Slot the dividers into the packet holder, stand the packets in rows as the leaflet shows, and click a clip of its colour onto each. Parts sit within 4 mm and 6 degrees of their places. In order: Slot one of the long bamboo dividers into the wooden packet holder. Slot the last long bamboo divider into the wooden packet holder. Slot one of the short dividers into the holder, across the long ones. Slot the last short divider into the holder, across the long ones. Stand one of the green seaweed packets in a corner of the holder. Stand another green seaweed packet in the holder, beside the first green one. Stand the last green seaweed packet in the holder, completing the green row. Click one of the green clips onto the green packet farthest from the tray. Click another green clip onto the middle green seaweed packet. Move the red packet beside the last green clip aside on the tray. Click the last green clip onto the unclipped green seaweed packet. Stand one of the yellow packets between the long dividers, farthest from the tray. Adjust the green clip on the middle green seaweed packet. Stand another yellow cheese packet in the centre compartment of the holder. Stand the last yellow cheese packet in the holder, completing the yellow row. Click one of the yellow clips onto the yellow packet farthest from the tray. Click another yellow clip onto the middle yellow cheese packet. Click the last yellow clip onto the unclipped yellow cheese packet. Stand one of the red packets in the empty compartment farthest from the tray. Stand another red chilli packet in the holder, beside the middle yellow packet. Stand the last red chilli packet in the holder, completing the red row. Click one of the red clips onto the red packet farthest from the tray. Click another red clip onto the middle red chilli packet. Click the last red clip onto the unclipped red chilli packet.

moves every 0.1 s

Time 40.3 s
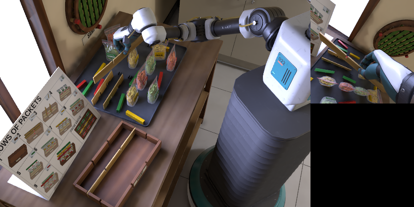C555 R468751496504600497413505550000t516543623i521558623m504555620r490540566l478539560e549743518

hold
hold
hold
B501500504
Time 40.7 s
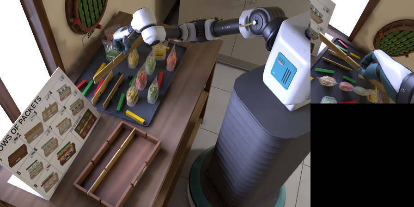C555 R468752495504600496413505550000t516543623i521558623m504555620r490540567l478539560e549744517

R501498499 B503502514
B507504529
B510506545
B513507558
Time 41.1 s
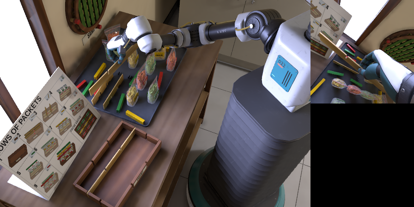C555 R463751482504600496410505543000t516543623i521558623m504555620r490540567l478539560e541743510

B515509567
B516510573
B516510575
B516509574
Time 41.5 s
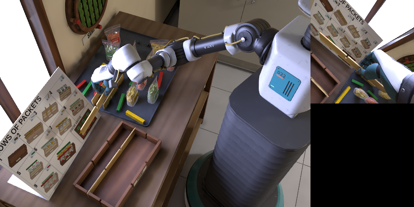C555 R451752437505600498402505521000t516543623i521558623m504555620r490540566l478539560e524744486

B515508568
B513507557
B510506545
B507504530
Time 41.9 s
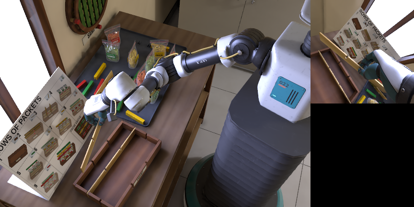C555 R450752406505600499400505506000t516543623i521558623m504555620r490540567l478539560e514743463

B503502514
hold
hold
hold
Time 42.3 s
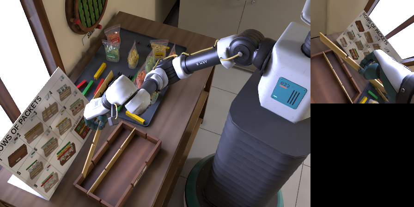C555 R450752404505600499400505505000t516543623i521558623m504555620r490540567l478539560e512743460

hold
hold
hold
hold
hold
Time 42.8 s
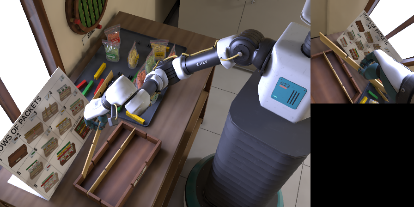C555 R450752403505600499400505505000t516543623i521558623m504555620r490540567l478539560e513743460

R509505496500503500500
R517514491500505500500
R526524485500508500500
R530529482500510500500
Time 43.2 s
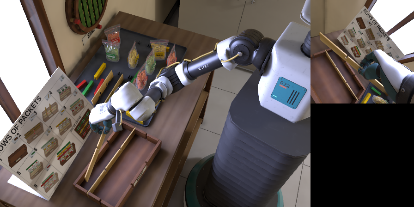C555 R456757400505600498401505511000t516543623i521558623m504555620r490540566l478539560e518751453

R534533480500511500500
R535534480500511500500
R533534482500511500500
R528532485500509501500
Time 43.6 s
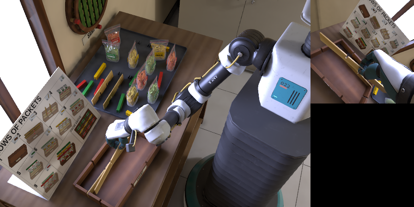C555 R469771392505600497404506526000t516543623i521558623m504555620r490540567l478539560e536765438

R518529491500506501500
R508525496
R502514499
R501505500
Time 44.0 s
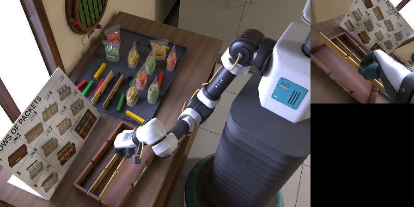C555 R473782390504600497405505532000t516543623i521558623m504555620r490540567l478539560e545769435

hold
hold
hold
R502502500498503501500
R502506499497505501500
